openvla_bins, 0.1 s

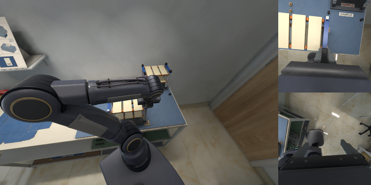R 513 263 208, 0 66 75, 61 60 -52, 110. L 42 68 551, -4 40 92, 99 -10 8, 18. Base. Head 53 49. Camera 726, 0 -66 -75

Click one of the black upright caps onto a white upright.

128 128 128 128 128 128 255 128 129 130 128 128 128 0 128 128 128 128 128
